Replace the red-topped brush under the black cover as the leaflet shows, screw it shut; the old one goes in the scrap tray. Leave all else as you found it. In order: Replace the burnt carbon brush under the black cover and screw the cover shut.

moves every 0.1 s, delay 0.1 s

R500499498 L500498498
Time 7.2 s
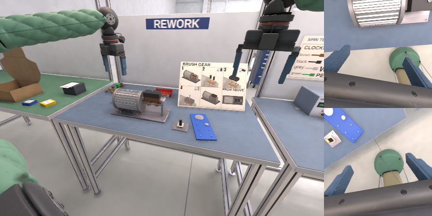C529 R574535352500600500583500444110e657501259 L446548418500600500583500444110e352513336

B500503500
B499510500
B498519500
B497528500
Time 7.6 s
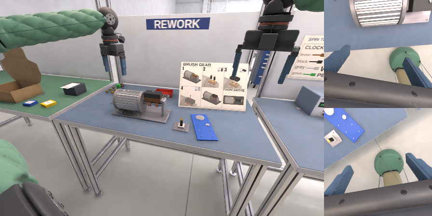C529 R573536353500600500583500444110e656501260 L446547418499600500583500444110e352513336

B496536500
B495542500
B494544500
B494546500
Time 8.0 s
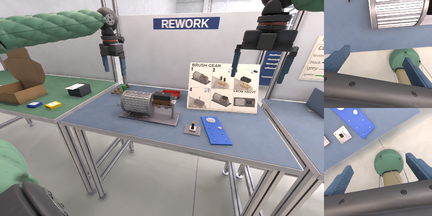C529 R573535353500600500583500444110e657501259 L446548418500600500583500444110e352514335

R503498497 B495545500
B496541500
B496537500
B497530500
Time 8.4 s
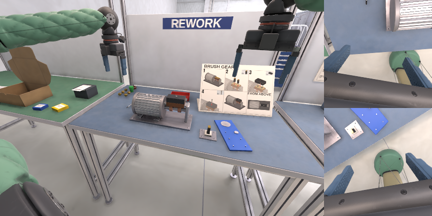C529 R574535352500600500583500444110e657501259 L447548418500600500583500444110e353513335

B498519500
B499510500
hold
hold
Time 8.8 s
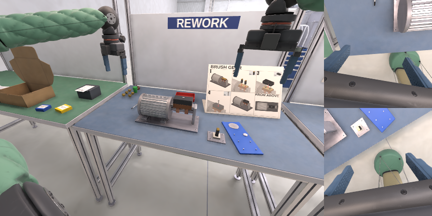C529 R575535352500600500583500444110e659501258 L447548417500600500583500444110e354512335

hold
hold
hold
hold
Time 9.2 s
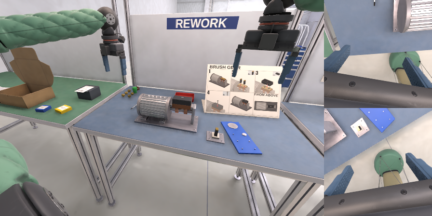C529 R574535353500600500583500444110e657501259 L446548418500600500583500444110e352513335

hold
R498497502500504500500 L502502502
R492496508500508500492 L504508508500499500492
R484493518500515500500 L506517518500498500500
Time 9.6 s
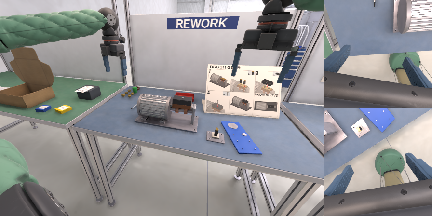C529 R572535355500600500579500439109e655500262 L447550420500600500583500444110e353512337

R477491526500522500486 L509524526500498500485
R471488534501528500500e463482531 L511529532501497500500
R468487538501532500492e456480533 L513532534501497500493
R467485538501534500500e453481534 L513532535501497500500
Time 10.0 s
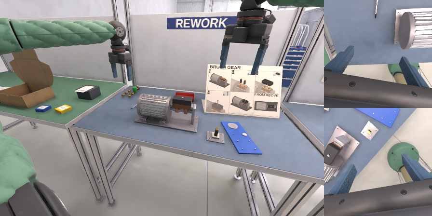C529 R561530369500600499550499413087e641492272 L452562433499600499585500448088e361508344

R466486539501535500492e450484535 L514533535501497499492
R467486539501534500500e448487533 L514532535501497499500
R468486539501533500492e446491533 L513532535501497500493
R467485539501534500500e443493533 L514532535501497500500
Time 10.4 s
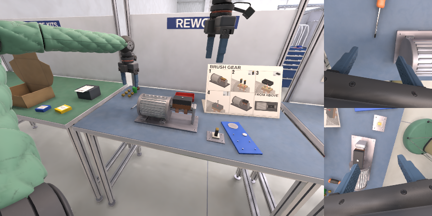C529 R546525386500600499500499400071e620484284 L457578449500600499588500452073e374505354

R466485540501535500492e439495533 L514532535501497500494
R467486539501534500500e437500532 L512530532501497499500
R467486538501533500494e435505532 L511526529502497499500
R470487534501530500500 L508518521
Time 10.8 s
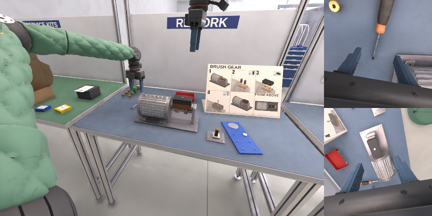C530 R532520404500600499451499413057e595482294 L463592463500600499590500456067e388506364

R475488529501526500500 L506510512501499500500
R483491519501518500500 L503502504
R491494510501511500500 L502498500501500500497
R497496503 L501497498501500500497
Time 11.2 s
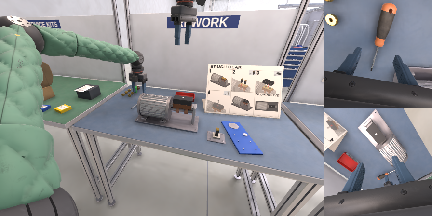C530 R523516414500600499428499431057e579483300 L464595467500600500590500456067e392506366

R500498499501501500497
R500500498501500500497
hold
R500499499
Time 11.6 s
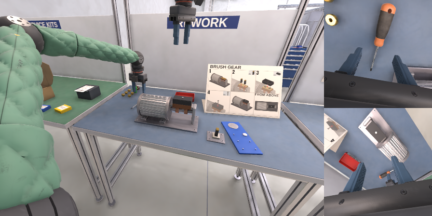C530 R523516415499600500427500432054e579483301 L464595467500600500590500456064e391506367

hold
hold
L500497498
hold
hold
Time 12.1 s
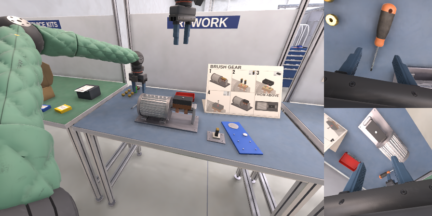C530 R523516415499600500427500432054e579484301 L464595467500600500590500456064e391506367

hold
R500498497 L500497498
L499496497
R501497497
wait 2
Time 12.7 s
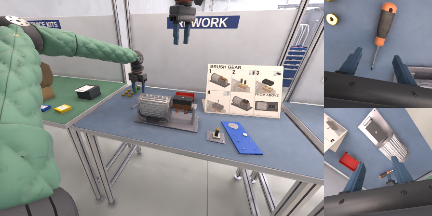C530 R523516414500600500427500432054e579483301 L464595467500600500590500456064e391506366

hold
L502503500
L503510502500501500500
L505521506500502500500
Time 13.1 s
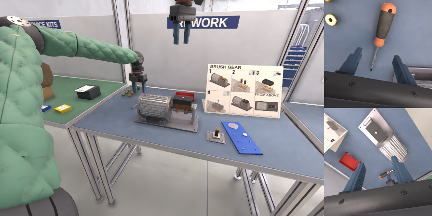C530 R523516414499600500427500432054e579483301 L465597467500600500590500456064e392507367

L506529508500502500500
L505530506
L503525503
L501518500
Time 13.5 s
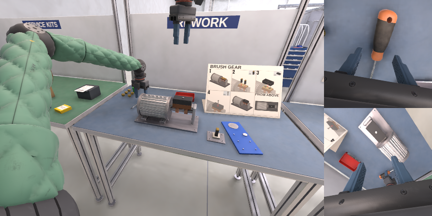C530 R523516414499600500427500432054e579483300 L467610470500600500589500454064e397512372

L500512498
L500506498
hold
hold
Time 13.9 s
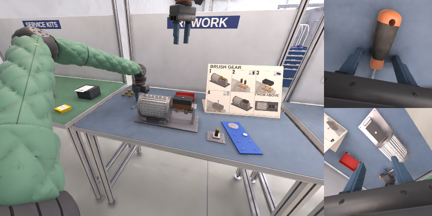C530 R523516414499600500427500432054e579483300 L467614471500600500589500454064e397513373

L500498499500501500460
L500498499500501500460
L500497498500500500460
L500497498500499500460
L500497498500500500468
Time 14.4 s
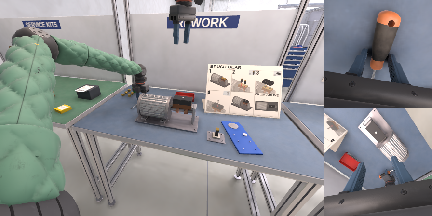C530 R523516414499600500427500432054e579483300 L467614471500600500589500454032e397513373

hold
hold
hold
hold
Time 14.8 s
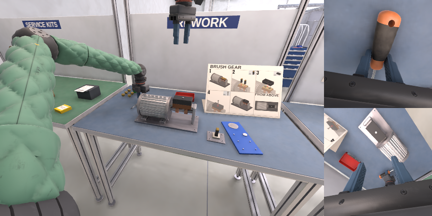C530 R523516414499600500427500432054e579483300 L467614471500600500589500454027e397513373

hold
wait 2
R503499495 L500492499
R506500492 L500484498
R511500488 L502471497502500499500
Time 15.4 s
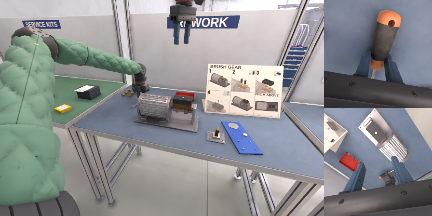C530 R524516413500600500427500432054e581483299 L467612470500600500589500454027e397512372

R514500486500500499500 L503460495503501498500
R512499487 L505452492505503497500
R507499491 L507450489508505495500
R503500495 L508448489510506494500
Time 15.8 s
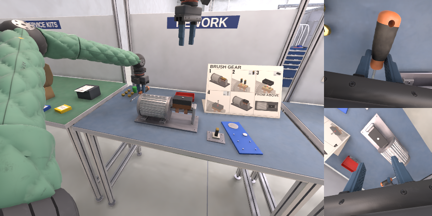C530 R528517409500600500427501432054e587481296 L469593468505600508587500450027e388508366

L509449488510506493500
L511449487510506493500e483496486
L512451485511506493500e482498485
L515453480513506491500
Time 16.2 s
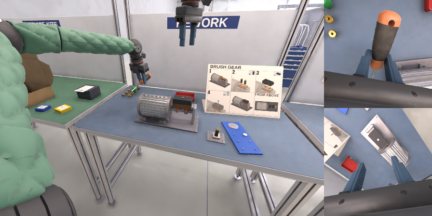C530 R529517409500600500427500432054e588481296 L473572463517596523581499442027e378506357

L518456475514506489500
L521460469516506487500
R500498498 L523467465516505486500
L526473462517505485500
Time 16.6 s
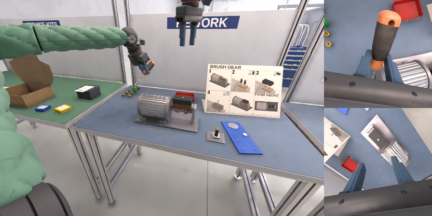C529 R529517409500600500427500432054e588481297 L481557453534585540577500436027e367511351

L528477461517505484500
L529479458517505484500
L529480456517504484500
L528483456516504484500
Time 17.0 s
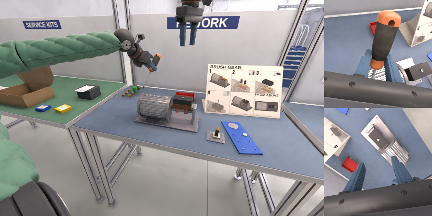C529 R529517409500600500427500432054e588481297 L494546434556559558572500431027e353532345

L528486455516503485500
L527489455515502486500
L527491455514502486500
L528493455513502486500
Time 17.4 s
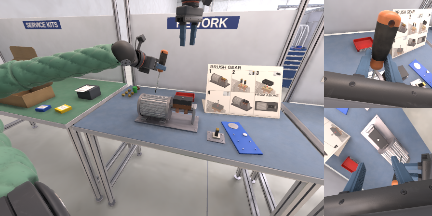C529 R529517409500600500427500432054e588481297 L505542418567535565570500428027e350543344

L529495459513501487500
L532496473511501489500
L537497489509501491500e525451517
L537498506505501495500e534449521
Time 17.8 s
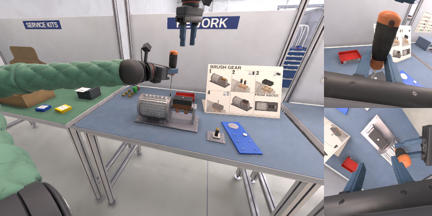C529 R529517409501600500427501432054e588481297 L520541404572509568569500427027e357533349

L533499517502501498500e534461521
L523499518e526475516
L512498512
L504496504
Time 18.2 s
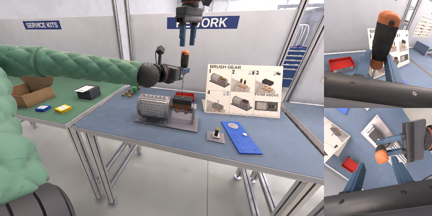C529 R529517409500600500427500432054e587481297 L530541411573507568568500427027e367520355

hold
hold
hold
L501499499
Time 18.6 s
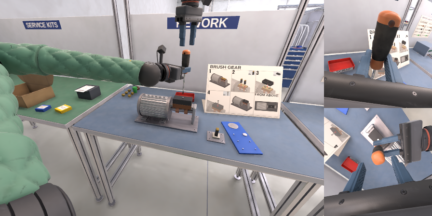C529 R529517409501600500427501432054e587481297 L531541411573506568568500427027e368519355

hold
R500502498
R500507498500500501500
R501516498e498511509
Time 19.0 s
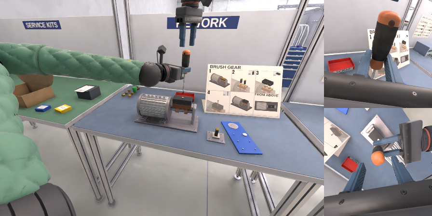C529 R529519409500600500427500432054e588482297 L531541411573506568568500427027e368519355

R502525498e501512509
R501529498
R500530498500500500500
R500526497
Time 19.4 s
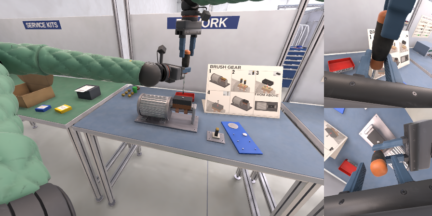C529 R529531409500600500427500432054e592485298 L531541411573507568568500427027e368519355

R500519497
R500511498
hold
hold
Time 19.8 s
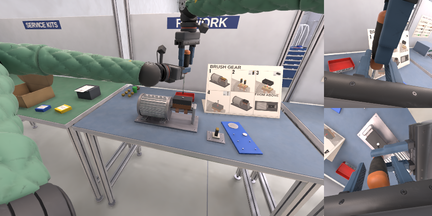C529 R529537409500600500427500432054e594486299 L531541411573506568568500427027e367519355

R501498498500500500460
R501498498500500500460
R501499498500500500460
R500498498500500500460
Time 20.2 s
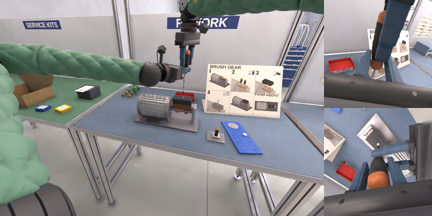C529 R529537409500600500427500432029e594486299 L531541411573507568568500427027e368519355

hold
hold
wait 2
L500498498500500500533
hold
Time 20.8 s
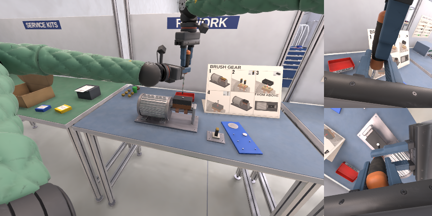C529 R529537409500600499427500432029e594486299 L531541411573507568568500427031e367519355

hold
hold
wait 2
L498498496
L493497492
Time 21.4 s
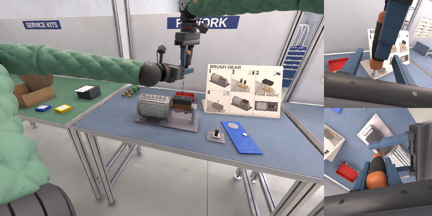C529 R529537409500600500427500432029e594487299 L531541411573507568568500427060e367520355

L485497485
L476497476499500501500
R500498498500502500500 L473502473496499505504e472528483
R500499498500505500500 L477508477490499511500e481521487
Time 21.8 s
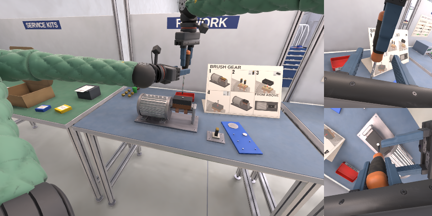C529 R529537409500600500427499432029e594486299 L523541404573509568568500427060e357529349

R501499498500508500500 L483514482486500515500
R502499499500513500500 L487518484484501517505
R502499499500522500500 L488521485481500520500
R501499498500529500500 L488522487479500523504e513442487
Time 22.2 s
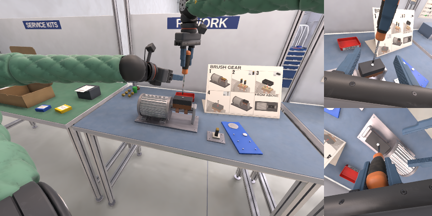C529 R529538409500600499416499445029e593485298 L515549397568538563568500427069e355523343

R500499497501538500500e484494501 L488523487477500525500e521435489
R499499498501549500500 L487525486476500526500
R500500498500554500500 L489520487480500521500
R500501499500555500500e476491500 L492512490486500514500
